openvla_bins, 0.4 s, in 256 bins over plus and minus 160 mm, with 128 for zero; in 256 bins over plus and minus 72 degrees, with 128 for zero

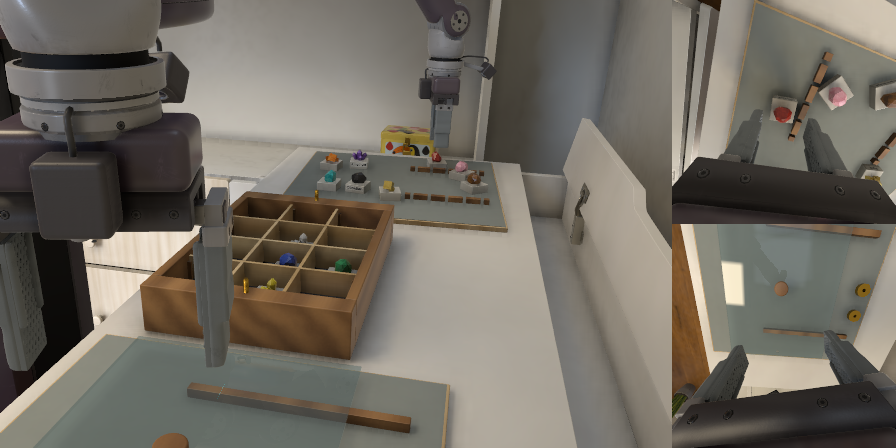R -120 64 347, -2 93 37, 100 0 6, 94. L 206 -172 1234, -2 93 36, -2 36 -93, 52. Base. Camera 361, 2 -93 -37

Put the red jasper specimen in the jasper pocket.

128 128 128 128 128 128 255 127 150 138 129 128 128 140 128 128 128
